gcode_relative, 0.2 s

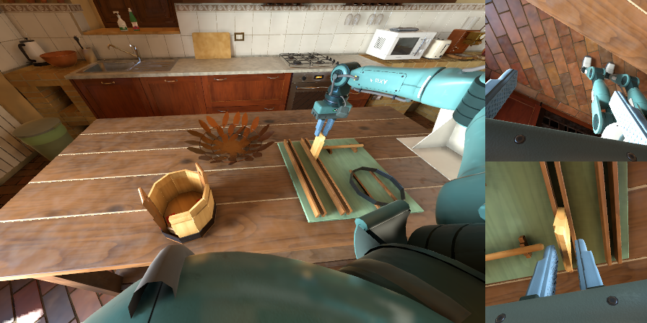R 487 -505 146, 1 -1 -100, 27 96 0, 22. L 341 430 379, 0 1 -100, 1 -100 -1, 110. Base. Head -21 45. Camera 105 -29 509, 66 -26 -70, -36 -93 0

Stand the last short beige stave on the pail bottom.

T1 G91 G1 X0.0 Y-0.2 Z-6.9 A0.0 B-0.1 C-0.1 S0.0
